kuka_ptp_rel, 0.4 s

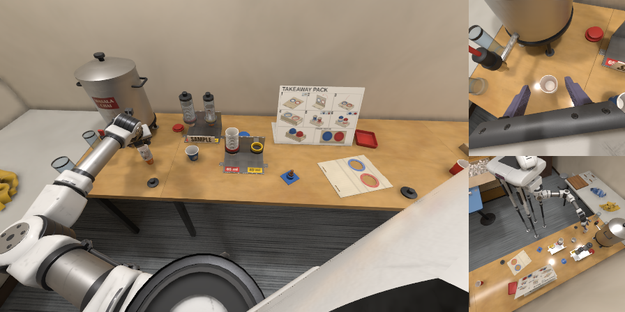R joints -50 81 89 87 126 63 -49, 942 78 163, 61 6 -79, 10 -100 0, 69. Torso joints 678. Base. Camera 241 -35 707, 60 -30 -74, -45 -89 0

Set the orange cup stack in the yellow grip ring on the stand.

PTP_REL {A1 2.01, A2 -2.61, A3 1.86, A4 -4.33, A5 2.86, A6 -3.04, A7 -0.05}
